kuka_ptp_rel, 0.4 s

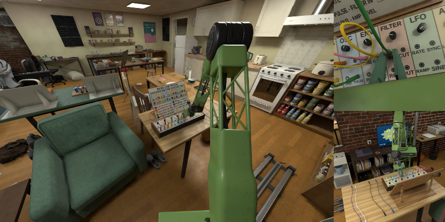R joints 6 36 121 109 20 -140, 846 2 863, 50 28 -82, 48 -88 0, 18. Torso joints 554. Base. Head -2 35. Camera 28 192 1493, 82 -3 -57, -3 -100 0

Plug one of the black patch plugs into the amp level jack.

PTP_REL {A1 0.19, A2 -0.54, A3 0.21, A4 -1.10, A5 -0.03, A6 0.99}
